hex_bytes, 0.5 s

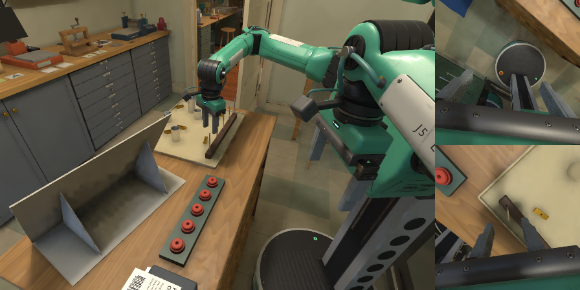R -12 471 735, 0 100 -1, -63 1 78, 45. L 204 284 294, 0 100 0, -7 0 100, 110. Base. Camera 614, 2 60 80, 100 -3 0

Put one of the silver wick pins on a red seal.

8177F29F2800800800B56800800800800800800000800800800
